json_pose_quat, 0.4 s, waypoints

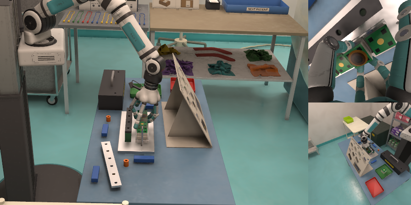R 497 -348 882, -17 3 -99, 97 -17 -17, 42, tips 0 -31 146, 100 -32 139, 15 24 146, -15 24 146, -102 -33 139. Base. Camera 204 -1991 1802, 18 87 -45, 98 -18 4
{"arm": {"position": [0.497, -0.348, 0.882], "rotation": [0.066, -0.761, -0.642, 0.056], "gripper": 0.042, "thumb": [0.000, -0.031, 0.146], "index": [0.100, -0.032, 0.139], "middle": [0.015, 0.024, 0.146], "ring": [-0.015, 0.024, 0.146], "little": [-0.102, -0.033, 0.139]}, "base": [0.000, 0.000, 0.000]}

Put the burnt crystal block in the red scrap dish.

{"arm": {"position": [0.496, -0.328, 0.962], "rotation": [0.063, -0.758, -0.647, 0.053], "gripper": 0.027, "thumb": [0.000, -0.007, 0.134], "index": [0.090, -0.029, 0.145], "middle": [0.008, 0.005, 0.137], "ring": [-0.008, 0.004, 0.136], "little": [-0.101, -0.033, 0.139]}}
